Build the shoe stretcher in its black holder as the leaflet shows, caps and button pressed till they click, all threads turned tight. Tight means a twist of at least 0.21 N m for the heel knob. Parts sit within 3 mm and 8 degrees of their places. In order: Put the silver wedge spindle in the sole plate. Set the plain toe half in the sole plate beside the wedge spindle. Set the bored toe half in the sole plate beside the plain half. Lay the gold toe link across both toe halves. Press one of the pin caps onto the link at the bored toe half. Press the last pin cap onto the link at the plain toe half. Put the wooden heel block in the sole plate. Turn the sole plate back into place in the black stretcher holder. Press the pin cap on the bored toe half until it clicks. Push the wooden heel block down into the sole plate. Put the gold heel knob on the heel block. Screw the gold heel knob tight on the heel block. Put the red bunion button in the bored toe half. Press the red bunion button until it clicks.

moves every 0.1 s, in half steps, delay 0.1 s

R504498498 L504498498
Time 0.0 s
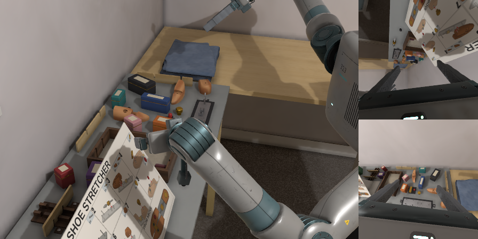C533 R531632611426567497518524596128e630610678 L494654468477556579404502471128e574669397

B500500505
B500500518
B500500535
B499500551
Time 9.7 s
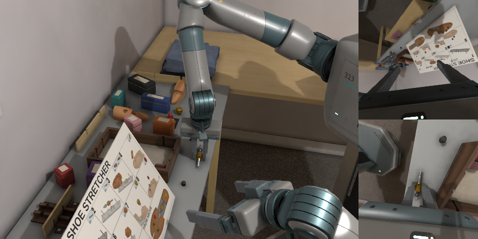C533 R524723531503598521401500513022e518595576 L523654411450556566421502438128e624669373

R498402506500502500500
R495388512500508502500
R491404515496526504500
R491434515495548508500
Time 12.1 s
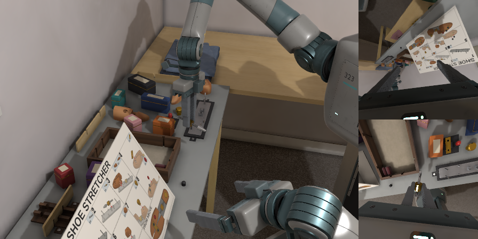C533 R514693542503600491560506580022e541580614 L523654411450556566421502438128e624669373

R491490513491568493500
R491490513493568490500
R491490511493564490500
R491490513493560490500
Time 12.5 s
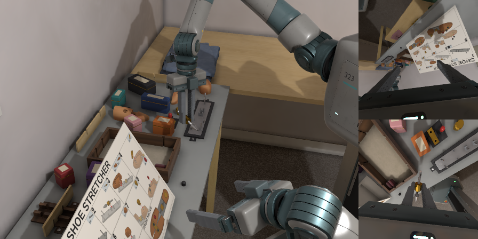C533 R512692544503599485587505548022e544579618 L523654411450556566421502438128e624669373

R491490513493550490500
R491488515495542492500
R491488515498530494500
R491490515498520496500
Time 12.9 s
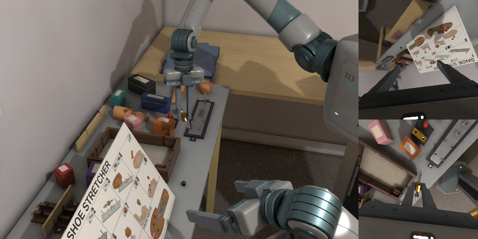C533 R510691547503598480598501520022e547579621 L523654411450556566421502438128e624669373

R495492510
R498496506500504500500
R502496502
hold
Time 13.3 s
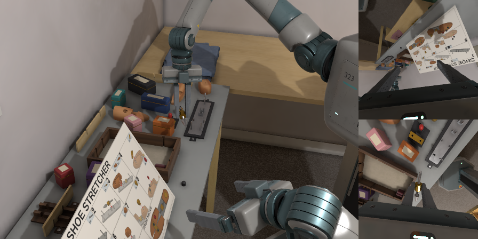C533 R509690548503598479599500514022e548579623 L523654411450556566421502438128e624669373

R504496500500500500500
B500500499
B500500491
B500500475
